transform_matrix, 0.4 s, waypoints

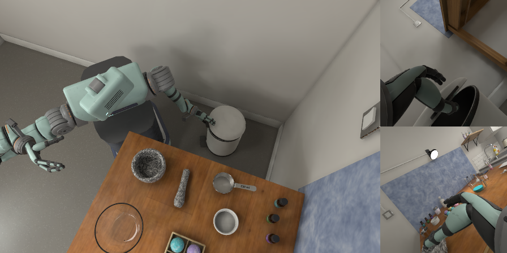R 401 -187 1113, 21 97 -8, 98 -20 8, 81, tips 13 -10 103, 18 89 104, 3 90 105. L 240 461 405, 63 44 -64, -53 -36 -77, 56, tips 13 -5 104, 17 -73 105, 4 -74 105. Camera 807 113 1873, -38 14 -92, 41 91 -3
right matrix: -0.066 0.976 0.209 0.401 0.093 -0.202 0.975 -0.187 0.994 0.083 -0.077 1.113; gripper: 0.081; thumb: 0.013 -0.010 0.103; index: 0.018 0.089 0.104; middle: 0.003 0.090 0.105
left matrix: 0.567 -0.533 0.628 0.240 -0.823 -0.358 0.440 0.461 -0.010 -0.767 -0.642 0.405; gripper: 0.056; thumb: 0.013 -0.005 0.104; index: 0.017 -0.073 0.105; middle: 0.004 -0.074 0.105

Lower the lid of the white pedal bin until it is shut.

right matrix: -0.066 0.976 0.209 0.401 0.093 -0.202 0.975 -0.187 0.993 0.084 -0.078 1.113
left matrix: 0.571 -0.531 0.626 0.238 -0.821 -0.366 0.438 0.456 -0.003 -0.764 -0.645 0.375; gripper: 0.055; thumb: 0.013 -0.006 0.104; middle: 0.004 -0.073 0.105
